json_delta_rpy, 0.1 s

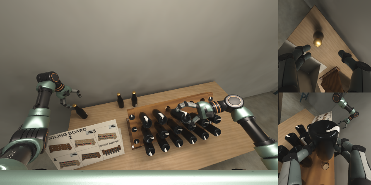R 379 -218 354, -5 92 -39, 66 33 68, 47, tips 0 -32 145, 12 31 147, -12 32 146. L 547 463 237, 6 -9 -99, 85 -53 10, 73, tips 0 46 145, 12 -45 147, -12 -44 147. Base. Head 0 52. Camera 130 0 862, 62 0 -78, 0 -100 0

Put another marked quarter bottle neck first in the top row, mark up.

{"right": {"position": {"x": -2.2, "y": -2.2, "z": -6.8}, "rotation": {"roll": -1.3, "pitch": -2.3, "yaw": 1.2}, "grip": 0.25}, "left": {"position": {"x": -2.4, "y": 7.6, "z": -3.0}, "rotation": {"roll": 1.5, "pitch": 0.9, "yaw": 0.2}}}
